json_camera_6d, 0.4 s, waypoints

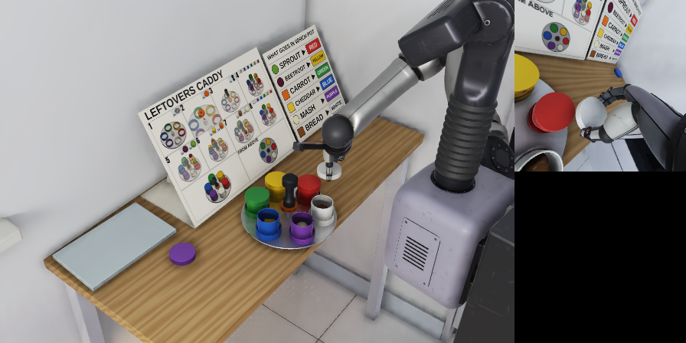R 178 -7 1412, 0 79 62, 21 -61 77, 51, tips 13 8 105, 20 72 105, 5 71 105, -9 36 47. Base. Camera 950, 0 -79 -61
{"arm": {"position": [0.178, -0.007, 1.412], "rotation": [-0.979, -0.127, 0.163, 0.206, -0.606, 0.768], "gripper": 0.051, "thumb": [0.013, 0.008, 0.105], "index": [0.020, 0.072, 0.105], "middle": [0.005, 0.071, 0.105], "ring": [-0.009, 0.036, 0.047]}, "base": [0.000, 0.000, 0.000]}

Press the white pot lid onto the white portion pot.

{"arm": {"position": [0.156, 0.050, 1.351], "rotation": [-0.967, -0.156, 0.204, 0.257, -0.596, 0.761], "gripper": 0.036, "thumb": [0.015, 0.043, 0.096], "index": [0.018, 0.054, 0.103], "middle": [0.005, 0.054, 0.100], "ring": [-0.009, 0.036, 0.047]}, "base": [0.000, 0.000, 0.000]}
